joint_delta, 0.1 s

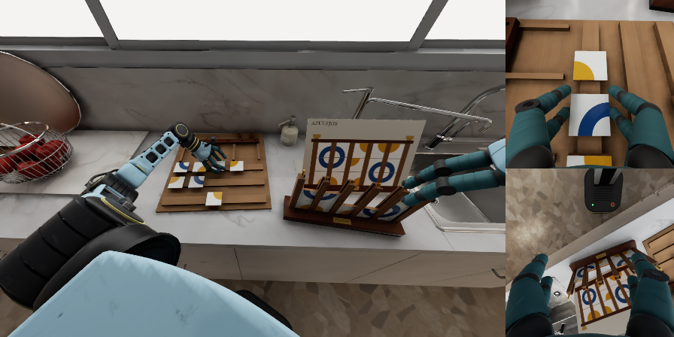R joints -37 135 68 110 -50 94 150, 380 -158 1307, 0 0 -100, 0 100 0, 112, tips 19 -66 131, 19 66 131, -19 66 131, -19 -66 131. L joints 9 55 -1 72 91 -76 15, 491 440 966, 34 -52 -79, -83 -55 0, 50, tips 18 33 131, 19 -33 131, -19 -36 131, -19 37 131. Torso joints 834. Base. Head 32 49. Camera 120 42 1531, 56 34 -75, 52 -85 0

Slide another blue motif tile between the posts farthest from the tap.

R500500500501500500500500i500500500m500500500 L491519517531510487526501t500500500i500500500m500507500r500493499 B500500500
